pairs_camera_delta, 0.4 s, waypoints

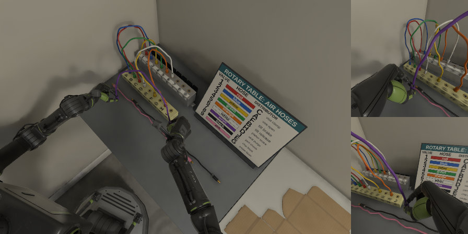R -17 27 932, -40 -5 92, 72 -63 28, 1, tips 15 35 124, 16 57 125, 7 45 63, -10 43 56, -22 42 50. L -272 -91 1002, 58 23 78, 19 90 -40, 2, tips 16 -34 124, 16 -57 126, 6 -45 63, -10 -44 56, -22 -42 50. Base. Camera 1034, 1 -42 -91

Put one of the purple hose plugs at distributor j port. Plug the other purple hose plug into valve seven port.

R: position x=-22 y=-11 z=-1 rotation rx=+1.2 ry=+0.4 rz=+4.4 grip=-1 thumb thumb_x=+4 thumb_y=+25 thumb_z=-10 index index_x=+5 index_y=-25 index_z=-12 middle middle_x=+0 middle_y=+1 middle_z=-1 ring ring_x=+0 ring_y=+1 ring_z=-1 little little_x=+0 little_y=+0 little_z=+0 | L: position x=-3 y=-8 z=+2 rotation rx=-0.5 ry=+0.3 rz=-2.9 grip=-2 thumb thumb_x=+0 thumb_y=-18 thumb_z=-7 index index_x=+3 index_y=+18 index_z=-7 middle middle_x=+0 middle_y=+0 middle_z=+0 ring ring_x=+0 ring_y=+0 ring_z=+0 little little_x=+0 little_y=+0 little_z=-1 | base forward=+0 left=+0 turn_left=+0.0
